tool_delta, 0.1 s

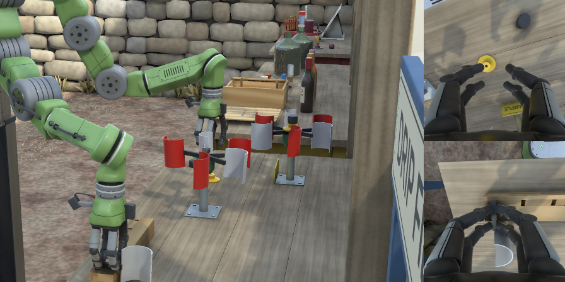R -210 654 1366, -5 100 -2, 19 3 98, 4, tips 18 -11 146, 18 9 146, -18 9 146, -18 -10 146. L 5 607 2114, 0 100 0, 49 0 87, 37, tips 19 27 147, 18 -26 147, -18 -26 147, -18 26 146. Base. Camera 718, 0 27 96, 100 -1 0

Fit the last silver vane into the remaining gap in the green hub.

R500500473500500493496t500512495i500481491m500481491r500520491 L500500500500500500501t500500500i500500500m500499500r500500500 B500500500
